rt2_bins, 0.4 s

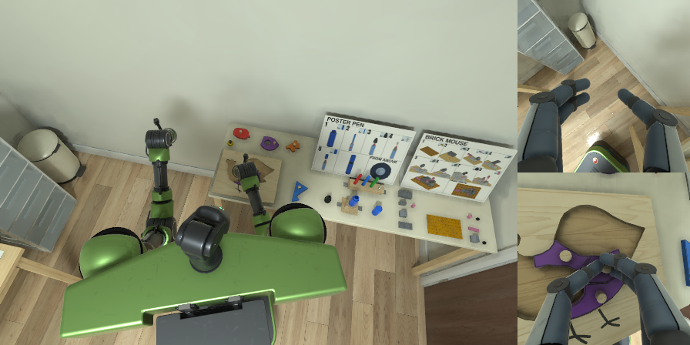R 579 -197 796, 29 -47 -83, -41 -85 34, 0, tips 0 -9 145, 12 3 144, -12 14 146. L 697 220 993, 41 49 -77, 49 -83 -27, 39, tips 0 29 145, 12 -27 146, -12 -27 146. Base. Camera -128 -58 2176, 45 -11 -88, -16 -99 4

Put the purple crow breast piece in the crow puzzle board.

0 128 127 128 128 128 125 243 128 122 130 128 130 128 128 138 131 128 128 128 128 128 128 175 128 128 128 128 128 128 128 128 128 128 128 128
